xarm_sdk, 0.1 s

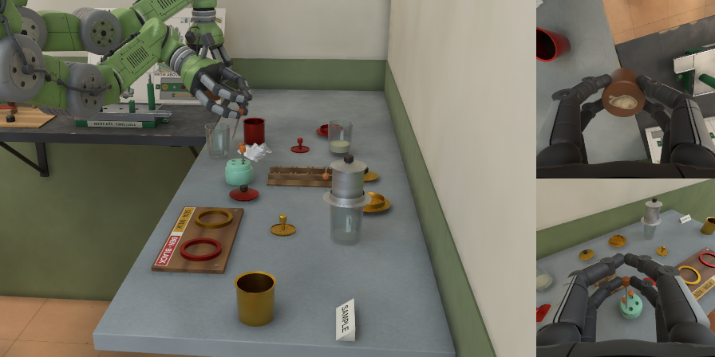R 524 6 167, 53 -73 -42, -81 -58 -2, 0, tips 19 -8 146, 18 5 146, -18 12 147, -18 -12 147. L 536 383 131, 0 -1 -100, -77 64 0, 30, tips 19 20 146, 18 -26 146, -18 -33 145, -18 28 146. Base. Camera 205 -1190 504, 28 89 -37, 95 -30 -1
right.set_servo_cartesian([523.6, 5.7, 167.2, -177.6, -65.1, -56.7])
right.set_gripper_position(0)
right.move_thumb(18.7, -7.8, 146.0)
right.move_index(18.4, 5.2, 146.0)
right.move_middle(-18.4, 11.7, 147.3)
right.move_ring(-18.4, -11.9, 146.8)
left.set_servo_cartesian([535.5, 382.6, 130.6, -179.9, -0.5, -129.9])
left.set_gripper_position(204)
left.move_thumb(18.8, 20.4, 145.6)
left.move_index(18.4, -25.8, 146.2)
left.move_middle(-18.4, -33.2, 145.3)
left.move_ring(-18.4, 27.6, 146.1)
base.move(0.0, 0.0, 0.0)

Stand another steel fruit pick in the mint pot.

right.set_servo_cartesian([510.9, 14.1, 152.7, -179.3, -77.8, -54.5])
right.move_thumb(18.7, -5.3, 145.1)
right.move_index(18.4, 1.3, 144.3)
right.move_middle(-18.4, 4.5, 144.0)
right.move_ring(-18.4, -5.0, 144.1)
left.set_servo_cartesian([535.3, 382.5, 130.8, -179.9, -0.5, -129.9])
left.set_gripper_position(101)
left.move_thumb(18.1, 3.7, 138.7)
left.move_index(21.4, 7.2, 132.2)
left.move_middle(-15.4, -1.2, 134.3)
left.move_ring(-15.4, -10.4, 129.1)
